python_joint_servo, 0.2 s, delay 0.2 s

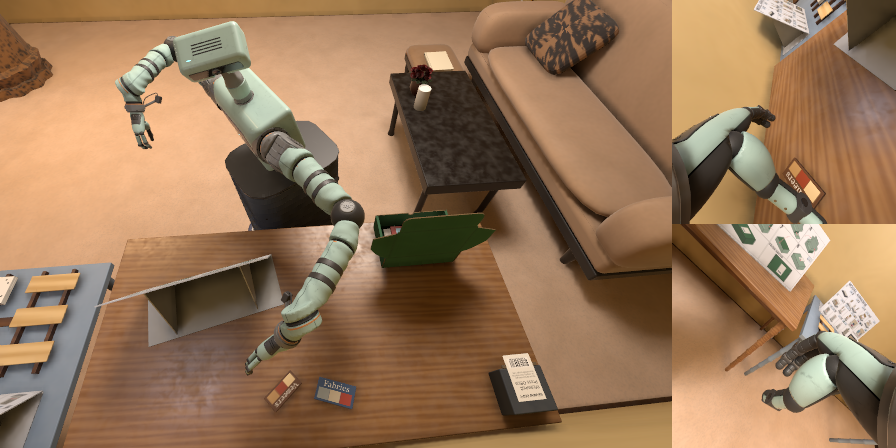R joints 11 92 7 130 120 -66 4, 405 -276 913, -1 0 -100, 57 82 0, 30, tips 13 18 105, 18 60 105, 3 61 105. L joints -27 90 38 71 132 -67 -14, 405 679 910, -1 -1 -100, -100 1 1, 81, tips 13 28 93, 18 -106 93, 4 -107 94. Torso joints 158. Base. Camera 375 892 1769, -33 -43 -84, -81 59 2
right.servo_j([0.198, 1.609, 0.123, 2.266, 2.101, -1.146, 0.069])
right.gripper.move(0.030)
right.move_thumb(0.013, 0.018, 0.105)
right.move_index(0.018, 0.060, 0.105)
right.move_middle(0.003, 0.061, 0.105)
left.servo_j([-0.475, 1.571, 0.656, 1.237, 2.303, -1.177, -0.250])
left.gripper.move(0.081)
left.move_thumb(0.013, 0.028, 0.093)
left.move_index(0.018, -0.106, 0.093)
left.move_middle(0.004, -0.107, 0.094)
torso.move(0.158)
base.move(0.000, 0.000, 0.000)

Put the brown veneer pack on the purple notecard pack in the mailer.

right.servo_j([0.198, 1.609, 0.123, 2.266, 2.102, -1.146, 0.068])
right.move_thumb(0.013, 0.018, 0.104)
right.move_index(0.018, 0.059, 0.105)
right.move_middle(0.003, 0.060, 0.105)
left.servo_j([0.170, 1.544, -0.054, 0.914, 2.243, -1.021, -0.332])
left.move_thumb(0.013, 0.028, 0.092)
left.move_index(0.017, -0.106, 0.093)
